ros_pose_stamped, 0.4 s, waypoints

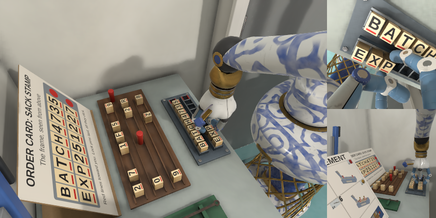R 325 -79 44, 0 1 -100, -6 -100 -1, 35, tips 0 29 102, 20 11 147, -21 12 147. Base. Camera 627 233 568, -29 -62 -73, -91 42 1
pose: {position: {x: 0.3252, y: -0.0794, z: 0.0437}, orientation: {x: -1.000, y: 0.028, z: 0.000, w: 0.004}}
gripper: {position: 0.0346}
thumb: {thumb_x: 0.0000, thumb_y: 0.0287, thumb_z: 0.1024}
index: {index_x: 0.0198, index_y: 0.0113, index_z: 0.1470}
middle: {middle_x: -0.0213, middle_y: 0.0121, middle_z: 0.1469}
base: {forward: 0.0000, left: 0.0000, turn_left: 0.000}

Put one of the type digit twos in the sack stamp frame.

pose: {position: {x: 0.3268, y: -0.0806, z: 0.0575}, orientation: {x: -1.000, y: 0.019, z: 0.000, w: 0.004}}
gripper: {position: 0.0352}
thumb: {thumb_x: 0.0000, thumb_y: 0.0282, thumb_z: 0.1019}
index: {index_x: 0.0208, index_y: 0.0124, index_z: 0.1470}
middle: {middle_x: -0.0217, middle_y: 0.0126, middle_z: 0.1469}
base: {forward: 0.0001, left: -0.0001, turn_left: 0.000}
